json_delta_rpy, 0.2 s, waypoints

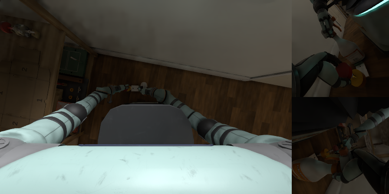R 339 10 231, 40 9 -91, -2 100 9, 25, tips 11 20 104, 16 58 106, 3 56 105. L 342 168 160, 9 -14 -99, -36 92 -17, 44, tips 13 -11 104, 19 -68 105, 3 -67 105. Base. Head 0 62. Camera 285 1 1034, -1 0 -100, 0 -100 0

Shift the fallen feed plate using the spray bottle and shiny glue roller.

{"right": {"position": {"x": -1.7, "y": 4.0, "z": 0.2}, "rotation": {"roll": 0.3, "pitch": 0.0, "yaw": -0.2}, "grip": 0.12, "thumb": {"thumb_x": 2.2, "thumb_y": 31.9, "thumb_z": -12.9}, "index": {"index_x": 1.1, "index_y": -22.9, "index_z": -8.1}, "middle": {"middle_x": 1.7, "middle_y": -11.7, "middle_z": -4.5}}, "left": {"position": {"x": -0.7, "y": -2.7, "z": -0.5}, "rotation": {"roll": -0.3, "pitch": 0.0, "yaw": 0.0}, "grip": 0.35, "thumb": {"thumb_x": 2.3, "thumb_y": -37.0, "thumb_z": -12.0}, "index": {"index_x": -2.1, "index_y": 23.2, "index_z": -5.1}, "middle": {"middle_x": 0.6, "middle_y": 14.8, "middle_z": -4.7}}, "base": {"forward": 0.1, "left": 0.0, "turn_left": 0.0}}
